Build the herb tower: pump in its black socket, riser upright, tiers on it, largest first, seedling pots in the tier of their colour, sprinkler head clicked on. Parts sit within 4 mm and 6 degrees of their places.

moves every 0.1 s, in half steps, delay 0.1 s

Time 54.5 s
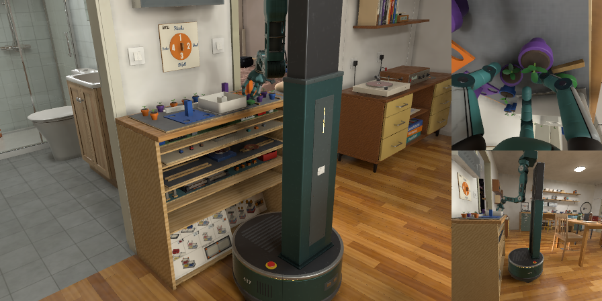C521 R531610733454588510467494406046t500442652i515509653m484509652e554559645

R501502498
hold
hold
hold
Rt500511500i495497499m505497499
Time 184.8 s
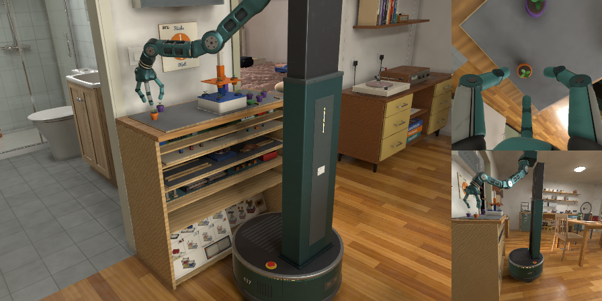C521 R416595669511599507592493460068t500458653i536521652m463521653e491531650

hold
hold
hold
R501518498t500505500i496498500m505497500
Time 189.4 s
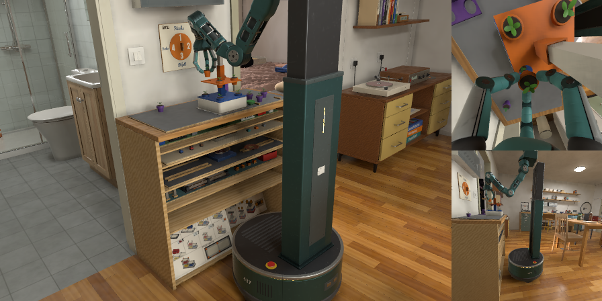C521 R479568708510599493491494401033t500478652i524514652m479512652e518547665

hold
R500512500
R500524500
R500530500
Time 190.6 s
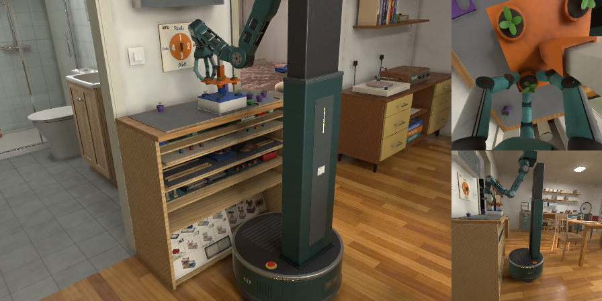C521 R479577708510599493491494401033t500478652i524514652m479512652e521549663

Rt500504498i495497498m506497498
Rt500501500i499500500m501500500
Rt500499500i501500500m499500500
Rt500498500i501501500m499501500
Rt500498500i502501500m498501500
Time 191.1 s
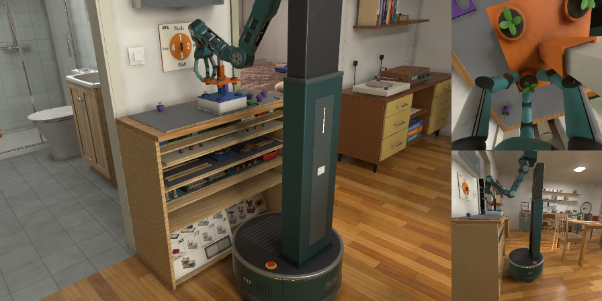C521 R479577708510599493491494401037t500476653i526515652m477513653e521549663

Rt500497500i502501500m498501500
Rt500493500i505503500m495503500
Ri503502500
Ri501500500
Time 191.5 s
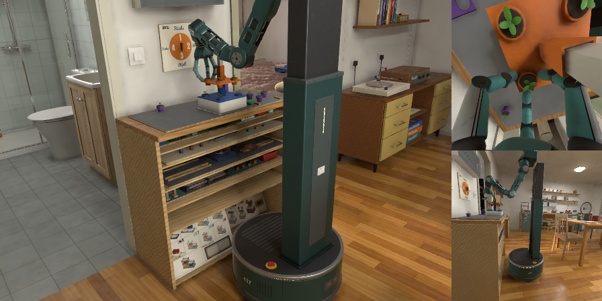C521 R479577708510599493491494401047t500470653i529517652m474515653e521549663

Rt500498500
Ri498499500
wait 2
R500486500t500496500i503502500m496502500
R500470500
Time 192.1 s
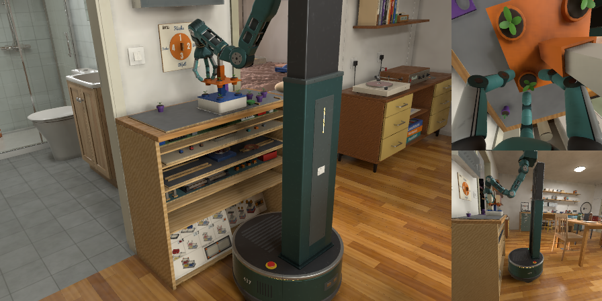C521 R479576708510599493491494401049t500467653i528516652m471516653e521549663

R497460503
R495458506502500504500
R487458515504508514500
R477458523503518527500
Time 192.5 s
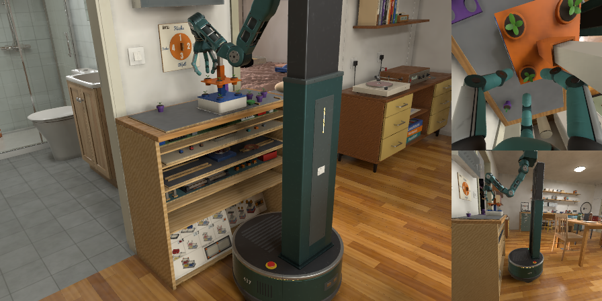C521 R478568709506600494490495401056t500464653i531518653m468518653e518547665

R474466530500532537500
R474478533496540541500
R480488535493546544500
R488492538490548545500
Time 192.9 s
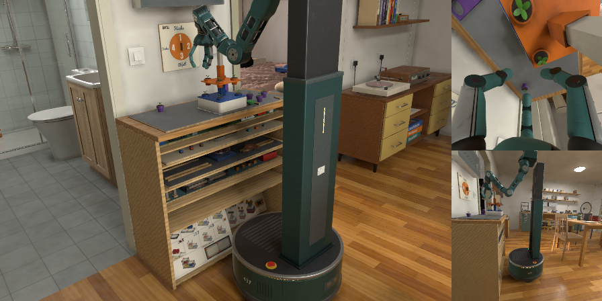C521 R472562716476597495466487407056t500464653i531518652m468518653e519546670

R500498540486550543500
R510502543482550542500
R520506544478550540500
R527508542477550538500
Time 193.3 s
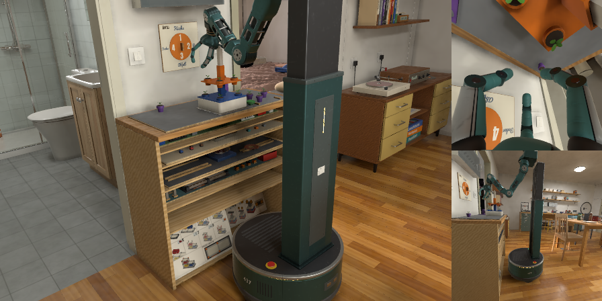C521 R472562725447585497444462426056t500464653i531518652m468518653e527547674

R531512540473550537500
R532514539471550536500
R532514539468550533500
R528514538467550532500
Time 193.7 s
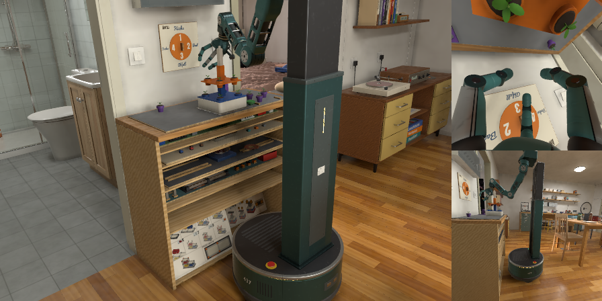C521 R478564733427568504436435460056t500464653i531518652m468518653e536550675

R525514538464550529500
R525516538462550528500
R524516537462550528500
R522516535461548527500
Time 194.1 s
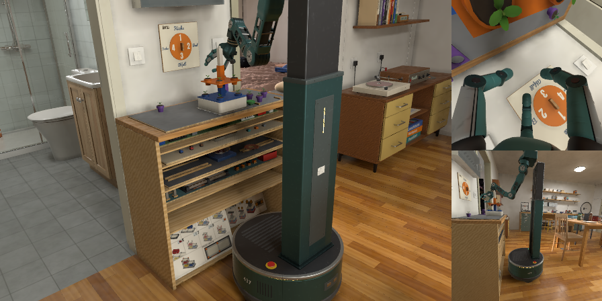C521 R483567741418555516445417502056t500464653i531518652m468518653e541550677

R521516537459548525500
R522516538459548525500
R522516535459548525500
R523516534458548524500
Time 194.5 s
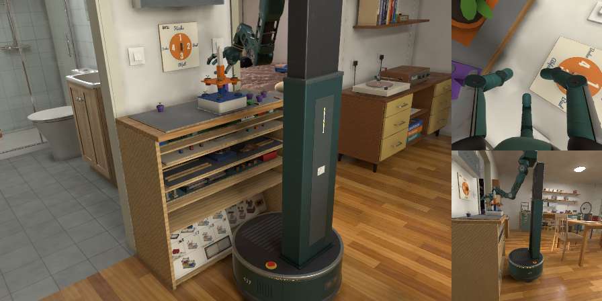C521 R488570749416546530469415542056t500464653i531518652m468518653e545550679

R523516534458548524500
R523516534458548524500
R523516534458548524500
R523514534458548524500
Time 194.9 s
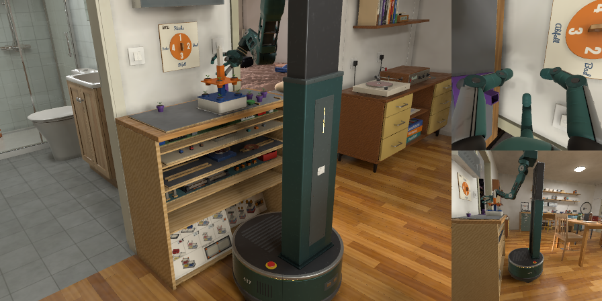C521 R492573757422543544502430572056t500464653i531518652m468518653e548549680

R523514534459548525500
R525514532459548525500
R525514532456548526500
R525514532456546526500
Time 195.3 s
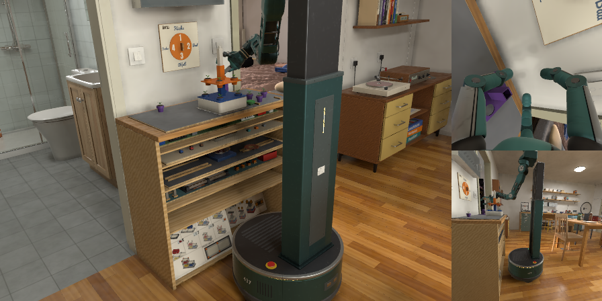C521 R497576763430545555535454582056t500464653i531518652m468518653e550549680

R522518533458544527500
R522524530459542525500
R520534526465536522500
R515542519473528519500
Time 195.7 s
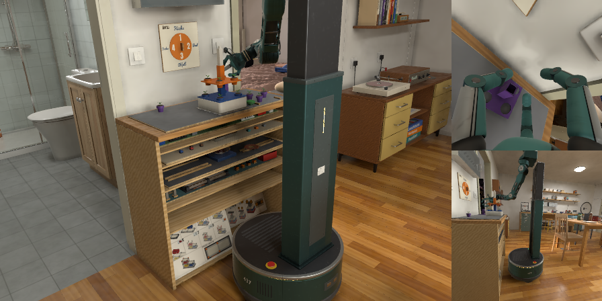C521 R502580770439551561565488575056t500464653i531518652m468518653e552549682

R509544511485516511500
R503538505495506503500
R502524501
R498510499500500500500
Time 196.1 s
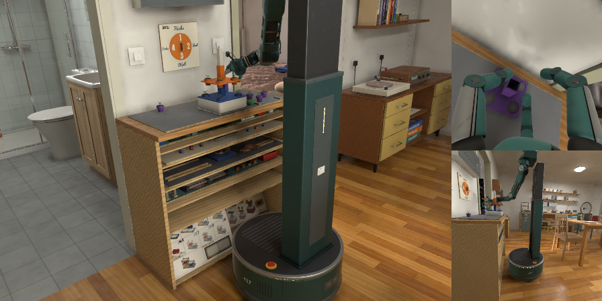C521 R504589772442553562573500569056t500464653i531518652m468518653e553548683

hold
hold
hold
Rt500494500i497498501m504498500
hold
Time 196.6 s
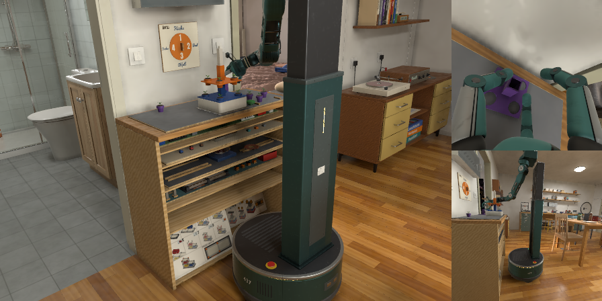C521 R504589772442553562573500568056t500463653i531518653m469518653e553548683

Rt500494500i497498500m504498500
Rt500496500i495497500m504498500
Rm504498500
Ri496498500m504498500
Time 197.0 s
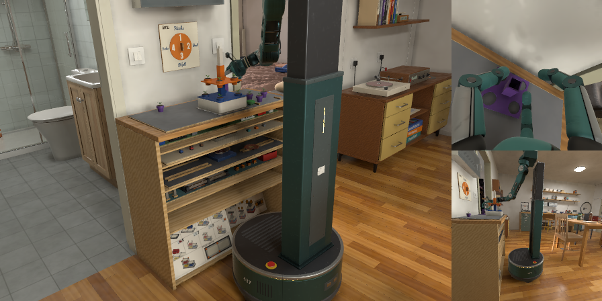C521 R504589772442553562573500569053t500456653i526515653m474515653e553548683

hold
hold
hold
R498514499
R497530500
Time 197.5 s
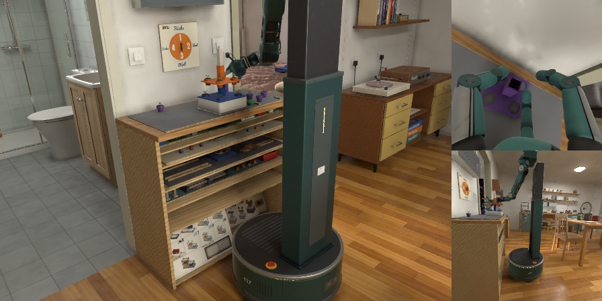C521 R504589772442553562573500568050t500456653i524514653m476514653e553548683

R496538499
R496536499
R498530499500502500500
R500524500
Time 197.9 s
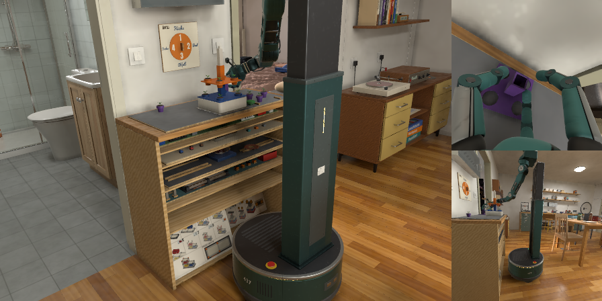C521 R503597772442553562573500568050t500456653i524514653m476514653e552547685

R500518500
R500512500
hold
hold
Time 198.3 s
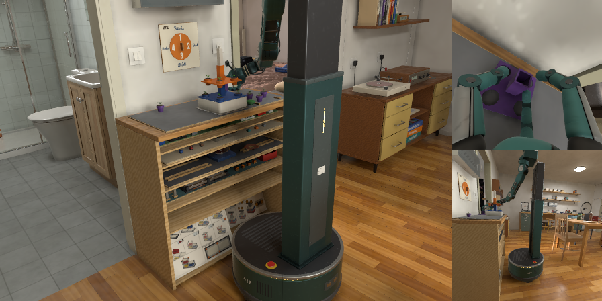C521 R503600772442553562573500568050t500456653i524514653m476514653e552546686

hold
Rt500512500i495497501m505497501
hold
Rt500512500i495497501m505497501
Rt500508500i493496500m507496500
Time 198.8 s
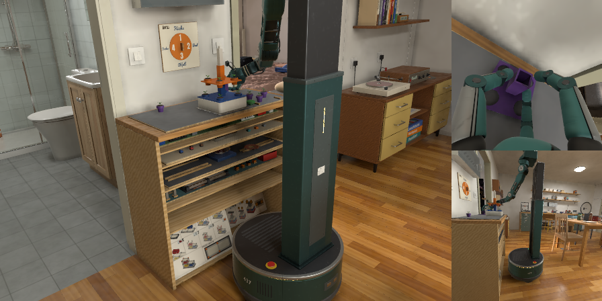C521 R503600772442553562573500568037t500466653i520512654m480512654e552546686

Ri492496499m507496499
Rt500506499i492495498m508495498
Rt500509498i491495497m509495497
Rt500512496i493496497m507496497
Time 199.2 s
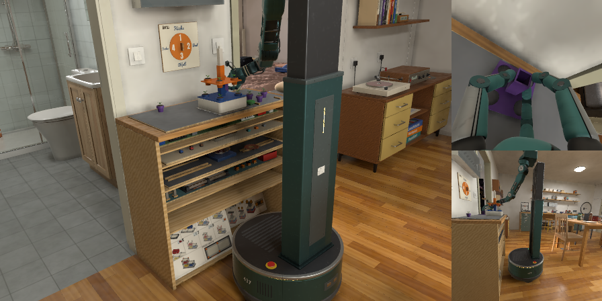C521 R503600772442553562573500568027t500469654i515509654m485508654e552546686

Rt500516495i495496498m504496498
Rt500518493i497497498m503497498
Rt500520492i497497499m502497499
Rt500520492i498496499m502497499
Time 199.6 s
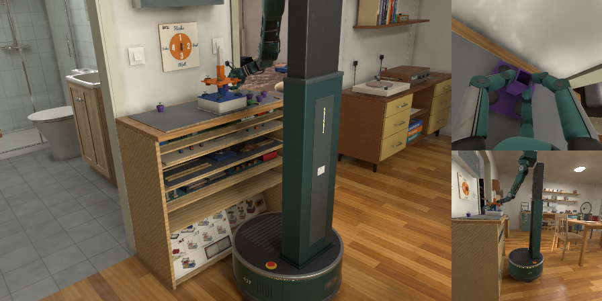C521 R503600772442553562573500568026t500470653i515509654m485509654e552546686

R500498500
R500488500
R500474500
R498460499
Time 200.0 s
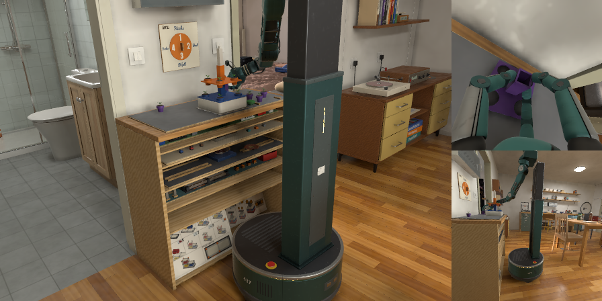C521 R503598772443553562573500568026t500471653i515509655m485509654e552547685

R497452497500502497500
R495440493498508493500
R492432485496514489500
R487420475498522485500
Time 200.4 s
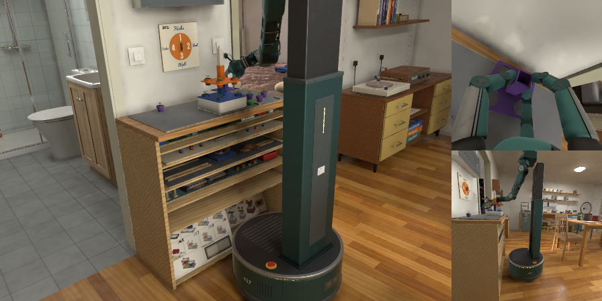C521 R502586770448557564577497564026t500471653i515509655m485509654e551550679

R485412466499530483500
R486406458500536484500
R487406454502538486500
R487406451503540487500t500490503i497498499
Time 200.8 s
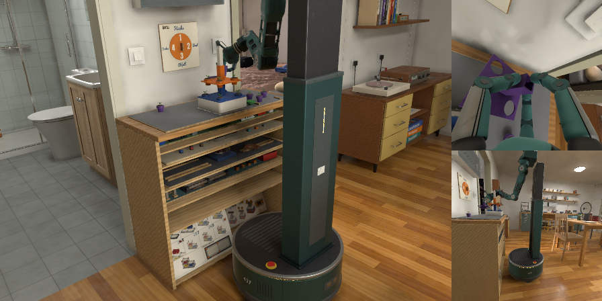C521 R500568762472562573589487544024t500481650i514508654m478513657e548554668

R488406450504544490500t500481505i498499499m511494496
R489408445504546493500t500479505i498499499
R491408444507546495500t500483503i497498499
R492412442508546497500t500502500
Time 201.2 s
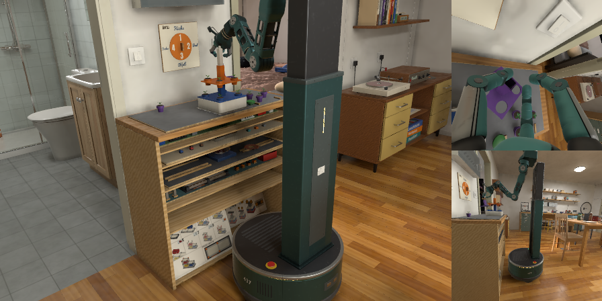C521 R499549751500560580597480515029t500459655i511507653m488507653e541554665

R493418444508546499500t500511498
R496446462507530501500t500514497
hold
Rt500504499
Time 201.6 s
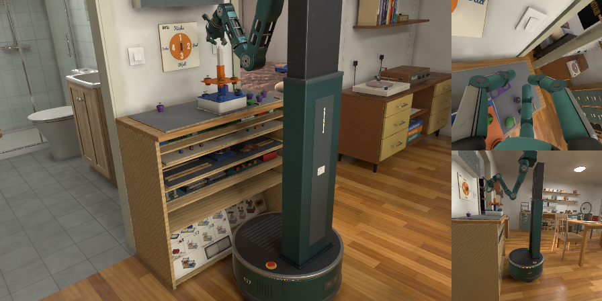C521 R498538743517557581598481493019t500470653i509505653m489507653e534553665

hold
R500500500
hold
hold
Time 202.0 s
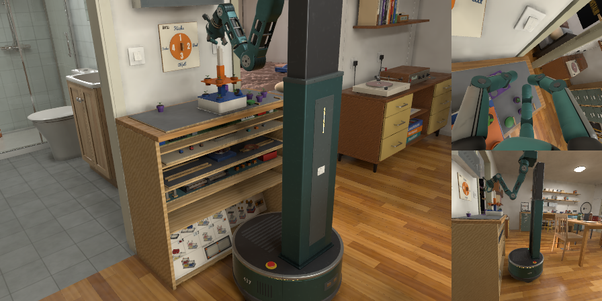C521 R498538743517557581598480493018t500472653i509505653m489507653e533553665

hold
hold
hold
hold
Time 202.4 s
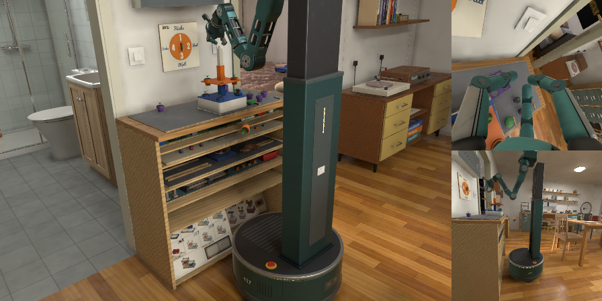C521 R498538743517557581598480493018t500472653i509505653m489507653e533553665

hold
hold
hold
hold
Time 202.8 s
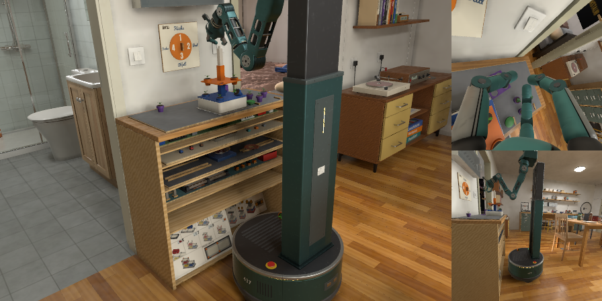C521 R498538743517556581598480493018t500472653i509505653m489507653e533553665

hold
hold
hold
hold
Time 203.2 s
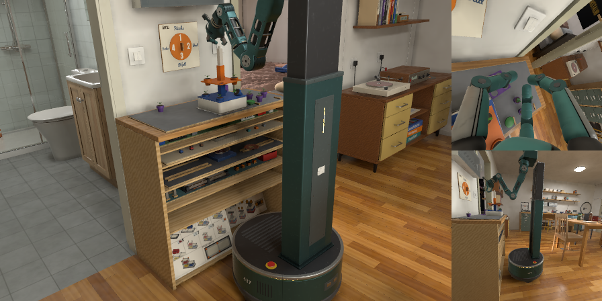C521 R498538743517557581598480493018t500472653i509505653m489507653e533553665

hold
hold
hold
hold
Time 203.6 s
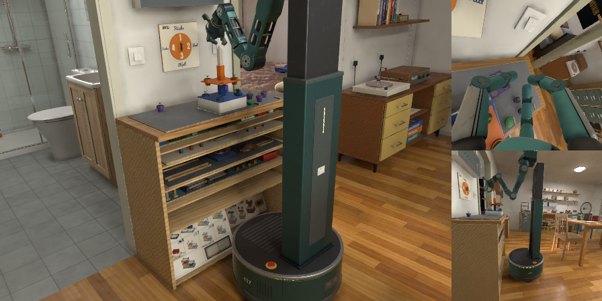C521 R498538743517557581598480493018t500472653i509505653m489507653e533553665

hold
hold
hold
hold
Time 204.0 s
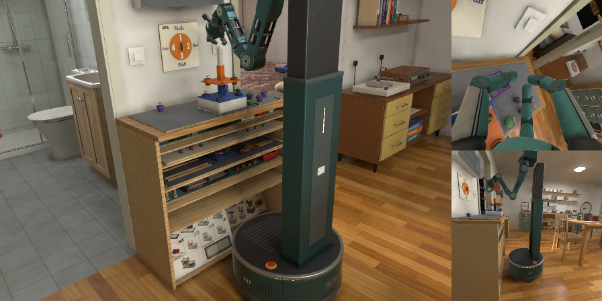C521 R498538743517557581598480493018t500472653i509505653m489507653e533553665

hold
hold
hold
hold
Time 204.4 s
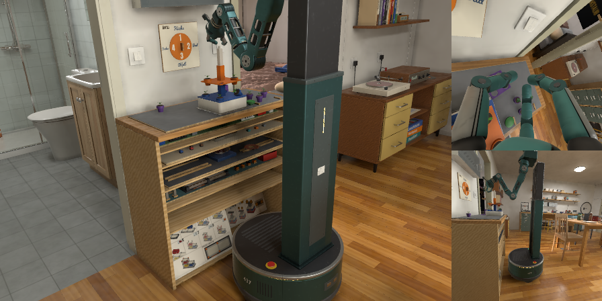C521 R498538743517557581598480493018t500472653i509505653m489507653e533553665

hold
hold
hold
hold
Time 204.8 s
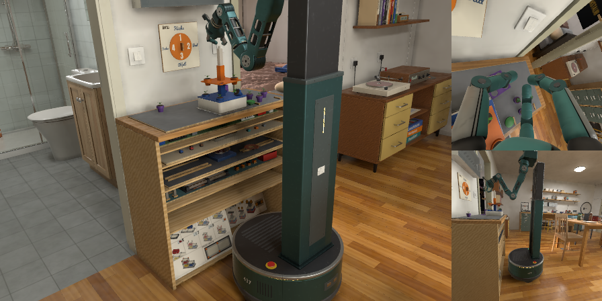C521 R498538743517557581598480493018t500472653i509505653m489507653e533553665

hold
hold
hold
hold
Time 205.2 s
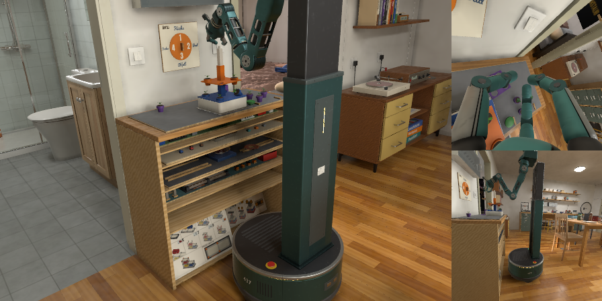C521 R498538743517557581598480493018t500472653i509505653m489507653e533553665

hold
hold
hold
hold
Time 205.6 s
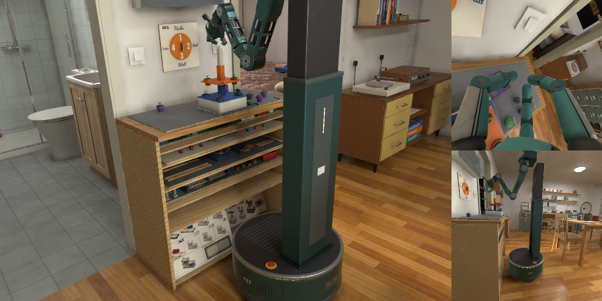C521 R498538743517557581598480493018t500472653i509505653m489507653e533553665

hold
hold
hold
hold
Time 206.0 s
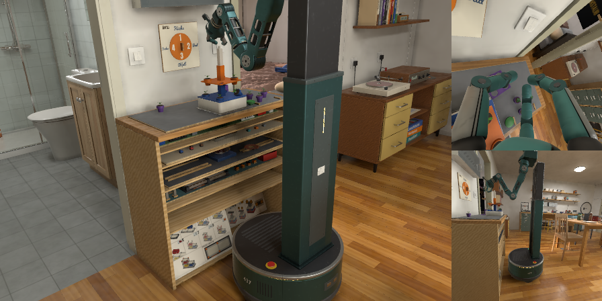C521 R498538743517557581598480493018t500472653i509505653m489507653e533553665

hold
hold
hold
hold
